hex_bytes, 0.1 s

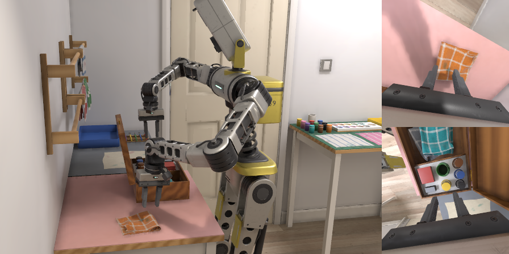R -168 519 1822, 3 100 -4, -97 2 -24, 37. L -130 634 1355, -9 100 -2, -92 -9 -39, 36. Base. Camera 716, 0 25 97, 100 -2 0

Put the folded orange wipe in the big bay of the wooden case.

6E87EF7F881B7FE80CAA57DE7E481F800800800AC2800800800
